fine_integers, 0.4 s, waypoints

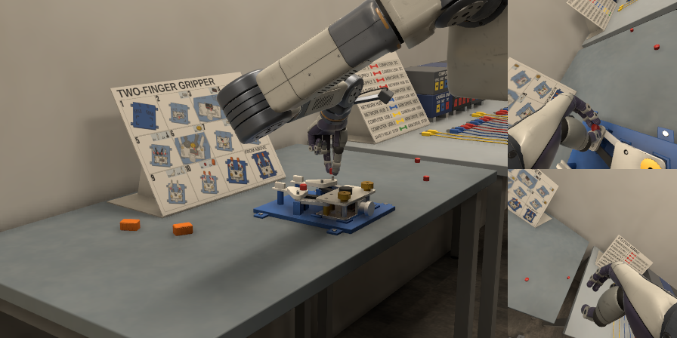R 340 -500 1130, 0 0 -100, 100 0 0, 33, tips 15 23 124, 24 71 125, 7 70 125, -10 40 66, -21 39 60. L 455 -22 881, 0 0 -100, -78 63 0, 8, tips 15 -34 124, 24 -55 125, 6 -58 126, -10 -40 63, -21 -39 56. Base. Camera -419 1133 1233, 68 -70 -24, -72 -69 -2
34015,-50011,113012,-22210,-22205,-21,3274,1471,2276,12421,2377,7055,12528,657,7046,12504,-981,4046,6588,-2146,3913,5983,45502,-2247,88120,-13538,28336,-4,818,1486,-3354,12443,2372,-5501,12544,650,-5843,12559,-962,-4049,6257,-2121,-3928,5643,0,0,0

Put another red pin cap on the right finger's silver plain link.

33997,-49985,113022,-22211,-22205,-23,3270,1485,2276,12426,2374,7051,12530,655,7041,12508,-986,4030,6550,-2081,3882,5926,45458,-2308,87430,-13534,28340,-5,0,1498,-3771,12335,2368,-5393,12495,632,-5663,12492,-970,-4063,6246,-2098,-3925,5632,-2,12,0
